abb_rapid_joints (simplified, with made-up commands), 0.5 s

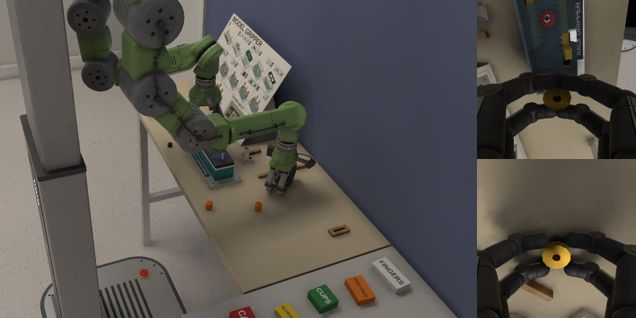R joints -5 -2 28 62 146 107 -69, 482 -163 0, 0 0 -100, -77 -64 0, 15, tips 18 -15 130, 18 16 131, -18 16 130, -18 -16 130. L joints -25 -13 7 117 122 144 139, 336 81 94, 1 1 -100, -99 14 -1, 0, tips 18 7 130, 18 -6 129, -18 -6 129, -18 6 129. Torso joints 817. Base. Camera -235 -1213 1050, 38 70 -60, 90 -42 8
T_ROB_R: MoveAbsJ [-5.1,-2.0,27.8,62.1,145.9,106.7,-68.6], v10, fine, tool0;
T_ROB_R: g_MoveTo 15.2;
T_ROB_R: Set_thumb [18.4,-15.0,130.4];
T_ROB_R: Set_index [18.4,16.2,130.6];
T_ROB_R: Set_middle [-18.4,15.8,130.4];
T_ROB_R: Set_ring [-18.4,-15.9,130.4];
T_ROB_L: MoveAbsJ [-24.9,-12.7,6.6,117.4,122.2,144.4,139.4], v10, fine, tool0;
T_ROB_L: g_MoveTo 0.0;
T_ROB_L: Set_thumb [18.4,6.7,129.8];
T_ROB_L: Set_index [18.4,-5.5,129.5];
T_ROB_L: Set_middle [-18.4,-5.6,129.4];
T_ROB_L: Set_ring [-18.4,6.4,129.3];
Set_torso [817.1];
Set_base [0.0,0.0,0.0];

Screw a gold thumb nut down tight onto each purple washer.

T_ROB_R: MoveAbsJ [-5.1,-2.0,27.7,62.2,146.0,106.6,-68.5], v10, fine, tool0;
T_ROB_R: g_MoveTo 7.9;
T_ROB_R: Set_thumb [18.4,-14.0,130.5];
T_ROB_R: Set_index [18.4,11.0,130.8];
T_ROB_R: Set_middle [-18.4,10.7,130.5];
T_ROB_R: Set_ring [-18.4,-10.9,130.6];
T_ROB_L: MoveAbsJ [-24.9,-12.7,6.6,117.4,122.2,144.5,139.4], v10, fine, tool0;
T_ROB_L: Set_thumb [18.2,-0.2,125.7];
T_ROB_L: Set_index [17.4,4.5,123.5];
T_ROB_L: Set_middle [-19.4,5.5,122.4];
T_ROB_L: Set_ring [-19.4,-4.5,123.1];
Set_base [0.0,-0.1,0.0];
